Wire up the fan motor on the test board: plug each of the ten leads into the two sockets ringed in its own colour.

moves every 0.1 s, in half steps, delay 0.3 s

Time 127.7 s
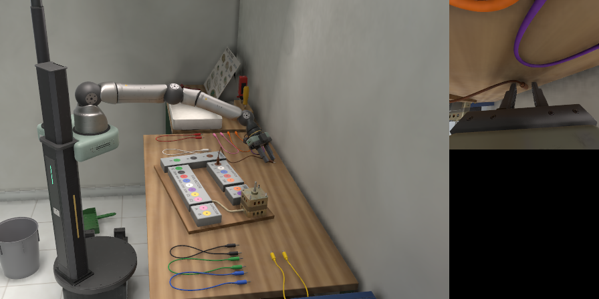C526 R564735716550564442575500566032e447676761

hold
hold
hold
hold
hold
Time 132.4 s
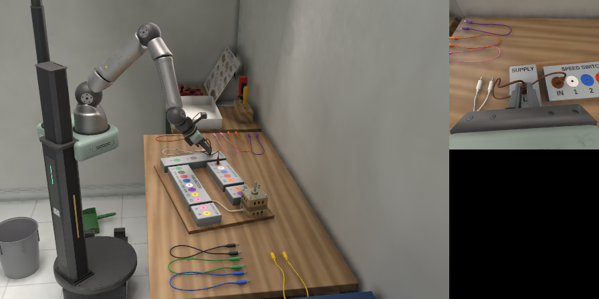C526 R494718700560576523536500407011e426601729

R500522500
R500526500
R500528500
R500526500
hold
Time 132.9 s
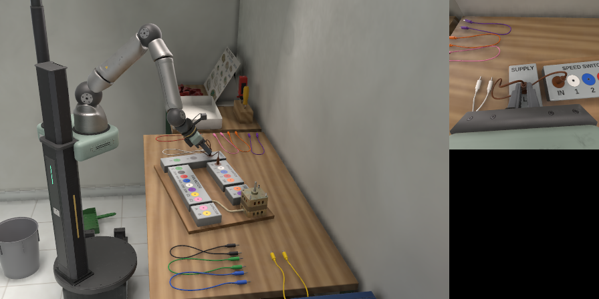C526 R494719700561576523536500407011e427602729

R498512500
R498502500
R498500500
hold
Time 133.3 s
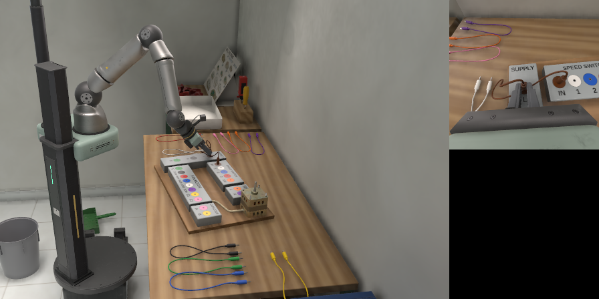C526 R494720700562575524536500407011e428603729

hold
R498506498
R498514498
R498522498
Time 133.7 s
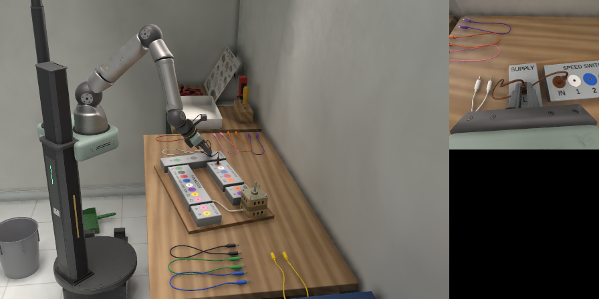C526 R494720700560576523536500407011e427603729

R498528498
hold
hold
hold
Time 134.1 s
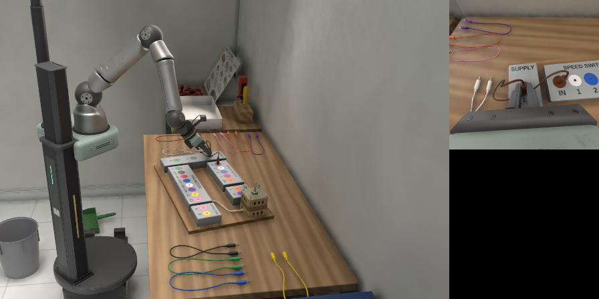C526 R494721700562575524536500407011e428603729

R498512500
R498502498
R498498498
hold
hold
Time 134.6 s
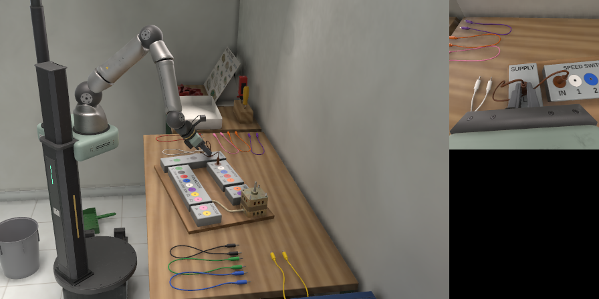C526 R494721700562575524536500407011e428603729

R498500498500500500512
hold
hold
hold
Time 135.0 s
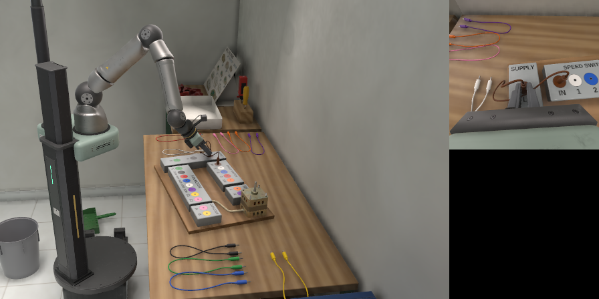C526 R494721700560576523536500407011e427603729

R494490499
R487476496
R479456492
R477438492
